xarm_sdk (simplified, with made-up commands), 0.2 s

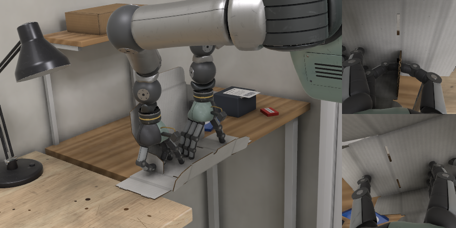R 560 -138 18, 2 0 -100, 16 99 0, 126, tips 0 -76 145, 23 73 147, 0 74 146, -23 74 146. L 579 61 11, 0 -5 -100, 4 100 -5, 0, tips 0 10 127, 23 -81 144, 0 -6 130, -23 -81 144. Base. Camera -353 1012 616, 64 -70 -32, -75 -66 -6
right.set_servo_cartesian([560.0, -137.8, 17.8, 179.7, 1.0, 170.8])
right.set_gripper_position(850)
right.move_thumb(0.0, -75.6, 145.0)
right.move_index(23.0, 73.0, 146.9)
right.move_middle(0.0, 73.7, 146.5)
right.move_ring(-23.0, 73.7, 146.4)
left.set_servo_cartesian([578.5, 61.5, 10.7, -177.0, 0.3, 177.9])
left.set_gripper_position(0)
left.move_thumb(0.0, 9.9, 126.9)
left.move_index(23.0, -81.2, 144.0)
left.move_middle(0.0, -5.7, 130.0)
left.move_ring(-23.0, -81.2, 144.0)
base.move(0.0, 0.0, 0.0)

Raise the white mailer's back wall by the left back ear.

right.set_servo_cartesian([558.3, -143.7, 22.0, 181.5, 1.4, 169.9])
right.set_gripper_position(838)
right.move_thumb(0.0, -70.6, 145.0)
right.move_index(23.0, 67.0, 147.9)
right.move_middle(0.0, 69.7, 146.5)
right.move_ring(-23.0, 68.7, 146.4)
left.set_servo_cartesian([579.6, 60.6, -1.2, -177.8, -0.3, 177.5])
left.move_thumb(0.0, -4.9, 118.1)
left.move_index(23.0, -80.5, 144.4)
left.move_middle(0.0, 19.3, 110.2)
left.move_ring(-23.0, -80.5, 144.4)
base.move(0.2, -0.1, 0.0)
